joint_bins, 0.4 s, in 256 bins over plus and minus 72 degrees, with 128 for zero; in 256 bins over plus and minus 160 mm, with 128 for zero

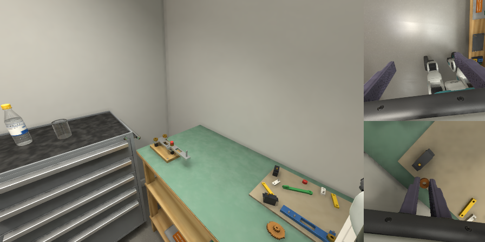R joints 85 88 113 33 75 80 113, -93 -818 71, 0 0 -100, 80 60 0, 20. L joints 125 39 -99 102 -60 98 -117, 409 163 319, 0 0 -100, 0 -100 0, 128. Torso joints 408. Base. Head -40 25. Camera 141 -59 560, 70 -58 -42, -64 -77 0

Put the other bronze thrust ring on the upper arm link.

124 123 121 136 139 132 122 0 128 128 128 128 128 128 128 255 128 128 128 128 128 128
